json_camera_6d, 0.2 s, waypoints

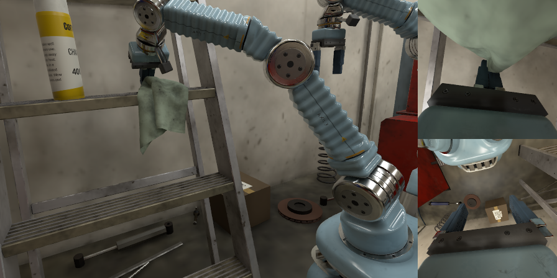R 374 -217 782, 6 96 26, -89 17 -42, 94. L -185 -169 723, -28 54 79, -89 17 -43, 6. Camera 794, -5 -96 -26
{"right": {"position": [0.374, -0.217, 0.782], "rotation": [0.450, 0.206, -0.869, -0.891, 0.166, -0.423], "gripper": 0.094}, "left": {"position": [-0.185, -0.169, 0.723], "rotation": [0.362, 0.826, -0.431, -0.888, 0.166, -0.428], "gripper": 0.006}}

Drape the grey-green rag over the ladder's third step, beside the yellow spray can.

{"right": {"position": [0.374, -0.217, 0.781], "rotation": [0.450, 0.207, -0.868, -0.891, 0.165, -0.423], "gripper": 0.094}, "left": {"position": [-0.187, -0.169, 0.725], "rotation": [0.360, 0.832, -0.423, -0.888, 0.166, -0.429], "gripper": 0.000}}
